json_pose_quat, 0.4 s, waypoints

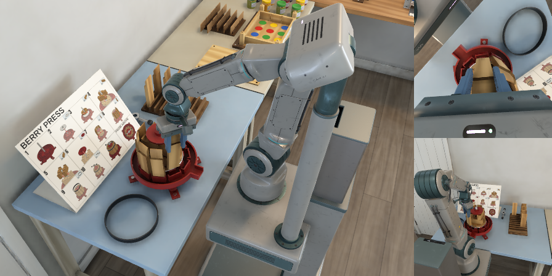R 333 79 218, 6 8 -100, 61 78 10, 39. Base. Camera -96 795 1146, 28 -62 -73, -91 -40 0
{"arm": {"position": [0.333, 0.079, 0.218], "rotation": [0.016, 0.325, 0.944, 0.047], "gripper": 0.039}, "base": [0.000, 0.000, 0.000]}

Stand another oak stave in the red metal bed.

{"arm": {"position": [0.335, 0.078, 0.211], "rotation": [0.016, 0.317, 0.947, 0.049], "gripper": 0.029}}
